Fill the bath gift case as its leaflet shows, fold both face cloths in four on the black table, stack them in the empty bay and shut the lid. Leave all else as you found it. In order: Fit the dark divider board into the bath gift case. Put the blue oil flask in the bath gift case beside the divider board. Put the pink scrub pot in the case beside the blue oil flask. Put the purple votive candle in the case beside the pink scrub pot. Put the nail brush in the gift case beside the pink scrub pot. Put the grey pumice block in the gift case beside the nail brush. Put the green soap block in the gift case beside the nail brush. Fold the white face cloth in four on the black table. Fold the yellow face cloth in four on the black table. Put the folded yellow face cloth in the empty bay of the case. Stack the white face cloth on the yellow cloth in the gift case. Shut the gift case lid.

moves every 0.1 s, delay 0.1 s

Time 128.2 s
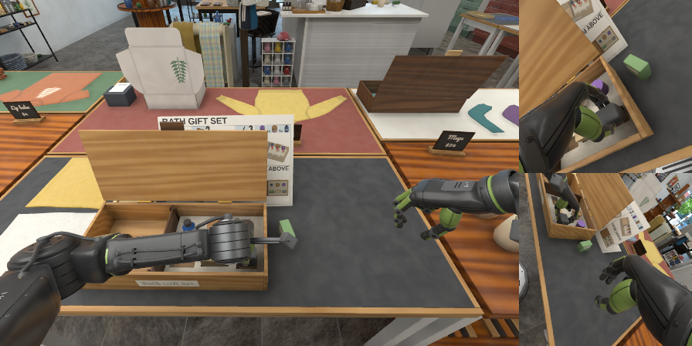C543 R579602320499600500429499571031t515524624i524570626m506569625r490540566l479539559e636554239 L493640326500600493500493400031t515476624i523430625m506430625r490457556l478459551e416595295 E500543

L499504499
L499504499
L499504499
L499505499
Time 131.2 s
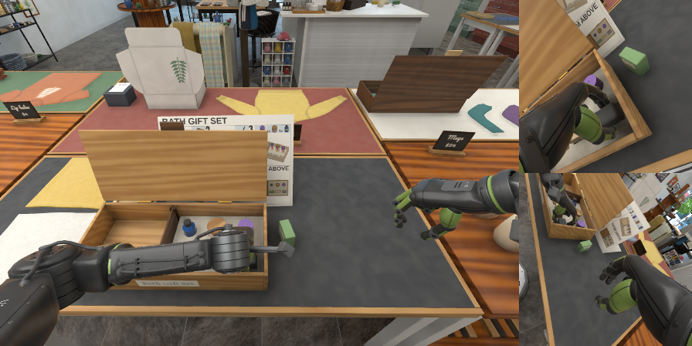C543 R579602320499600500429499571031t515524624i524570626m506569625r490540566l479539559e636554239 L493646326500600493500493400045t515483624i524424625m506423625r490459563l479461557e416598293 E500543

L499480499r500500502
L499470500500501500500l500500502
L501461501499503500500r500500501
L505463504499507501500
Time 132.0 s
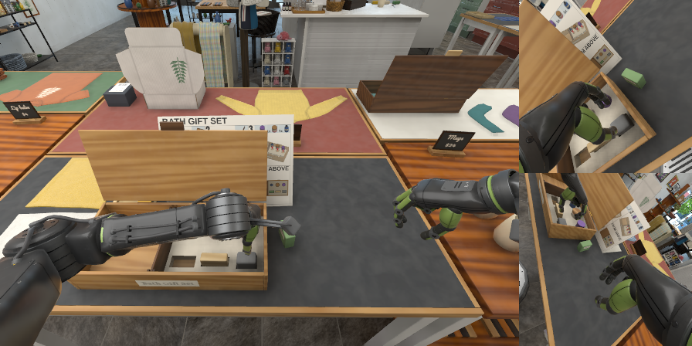C543 R579602320499600500429499571031t515524624i524570626m506569625r490540566l479539559e636554239 L497628330497599490479490403045t515483624i524424625m506423625r490460566l478461559e418587300 E500543

L513498511499518501500
L513499510499518501500
L513500510499518501500
L513500510499518501500
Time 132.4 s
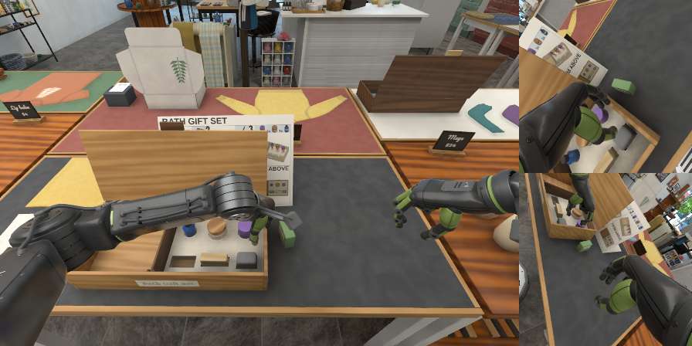C543 R579602320499600500429499571031t515524624i524570626m506569625r490540566l479539559e636554239 L503628335492599489454487412045t515483624i524424625m506423625r490460566l478461559e422585303 E500543

L513500510498518501500
L513501509498518501500
L513502509499518501500
L513503509499518501500
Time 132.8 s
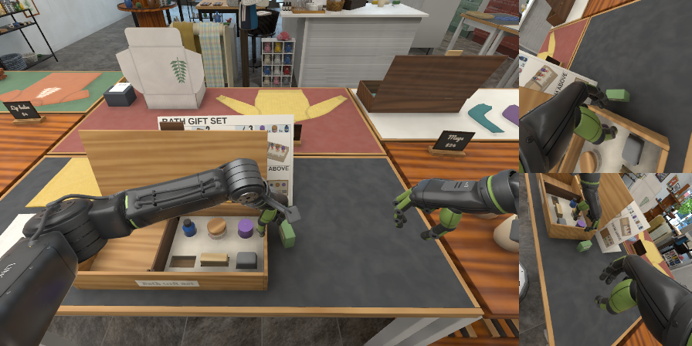C543 R579602320499600500429499571031t515524624i524570626m506569625r490540566l479539559e636554239 L509629340486598489432483429045t515483624i524424625m506423625r490460566l478461559e427582305 E500543

L513503509499518501500
L513503509499518501500
L513503508499519501500
L513503508499518501500
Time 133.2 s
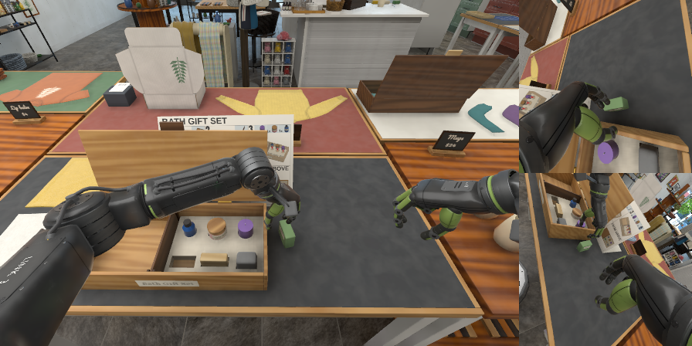C543 R579602320499600500429499571031t515524624i524570626m506569625r490540566l479539559e636554239 L515631344482598491415480451045t515483624i524424625m506423625r490460566l478461559e435581308 E500543

L513502508498517501500
L511502507499514500500e520494504
L507501504500510500500
L503500502500506500500
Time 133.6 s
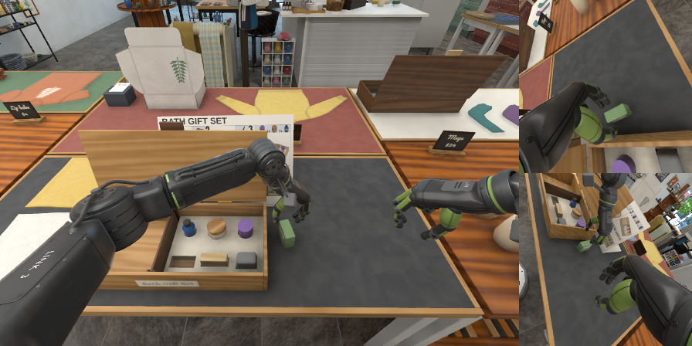C543 R579602320499600500429499571031t515524624i524570626m506569625r490540566l479539559e636553239 L520632348479597494407478472045t515483624i524424625m506423625r490460566l478461559e443579309 E500543

hold
hold
L499499499500500500500
hold
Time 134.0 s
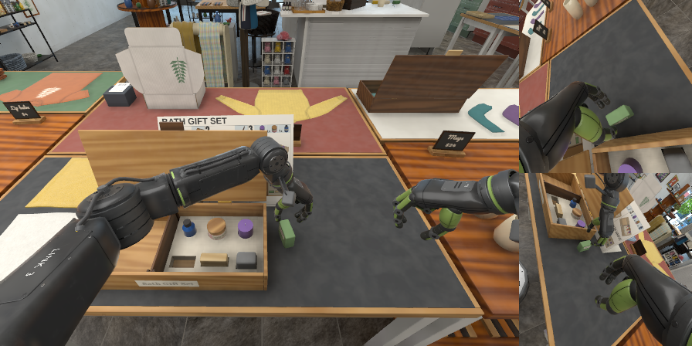C543 R579602320499600500429499571031t515524624i524570626m506569625r490540566l479539559e636553239 L521632348478597494406477476045t515483624i524424625m506423625r490460566l478461559e444579309 E500543

hold
hold
L498502499t500504500i500496500m500496500
L498506499
L498513499
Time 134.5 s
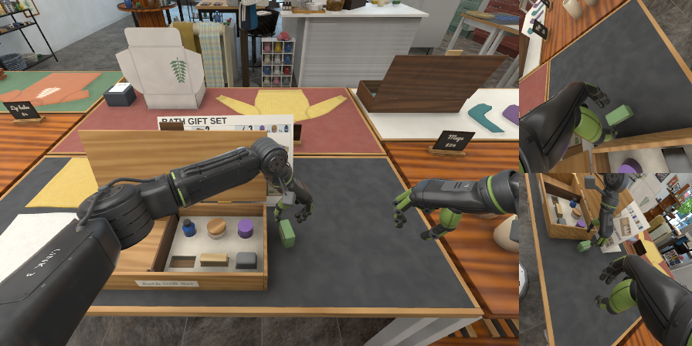C543 R579602320499600500429499571031t515524624i524570626m506569625r490540566l479539559e636554239 L521634349478597494406477476050t515486624i524421625m506420625r490460566l478461559e444580309 E500543

L498518499500501500500
L498520499
L499520499
L499518498
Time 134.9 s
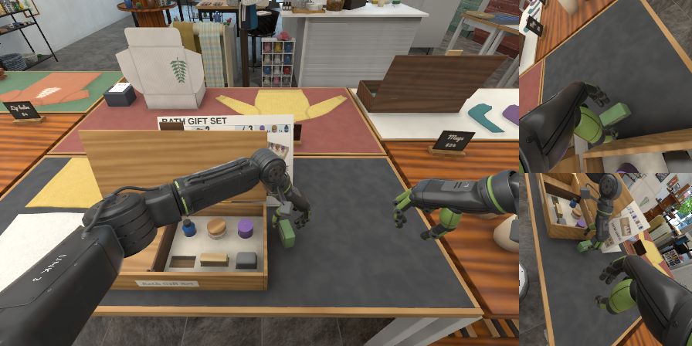C543 R579602320499600500429499571031t515524624i524570626m506569625r490540566l479539559e636553239 L521642348478597494405477477052t515487624i524420625m506419625r490460566l478461559e445584308 E500543

L499515499
L499510499
L499506499
hold
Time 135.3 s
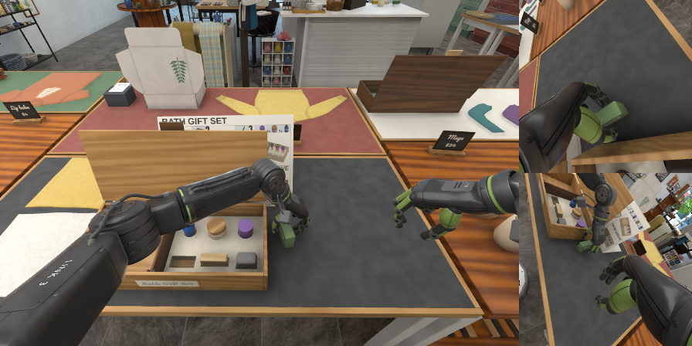C543 R579602320499600500429499571031t515524624i524570626m506569625r490540566l479539559e636554239 L521648348478597494405477477052t515487624i524420625m506419625r490460566l478461559e446586306 E500543

hold
hold
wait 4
Lt500487500i500512500m500512500
hold
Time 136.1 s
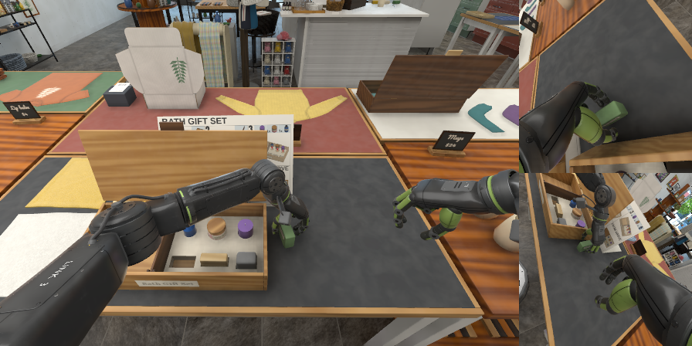C543 R579602320499600500429499571031t515524624i524570626m506569625r490540566l479539559e636554239 L521648348478597494405477477049t515485624i524422626m506421625r490460566l478461559e446586306 E500543

Lt500488500i500512500m500512500
Lt500491500i500506500
Lt500502500i500501500m500501500
Lt501493498i499505499m500504498r500500499
Lt502483495i499509497m500509496r500500497l501499498
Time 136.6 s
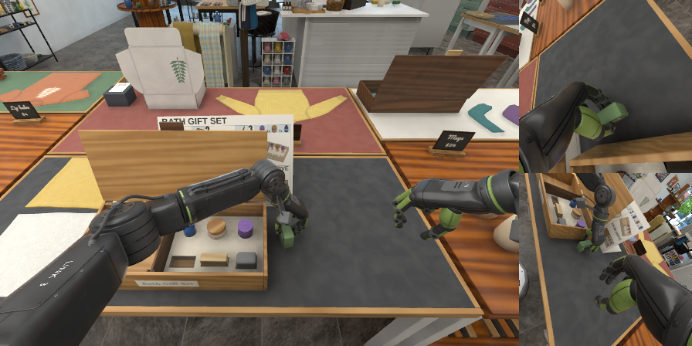C543 R579602320499600500429499571031t515524624i524570626m506569625r490540566l479539559e636554239 L521648348478597494405477477030t515476625i524432626m506431626r490460566l478461559e446586306 E500543

Lt503475492i498512496m499512495
Lr500500497l501499497
Lt502476492i498513496m499512496r500500497
Ll500500498
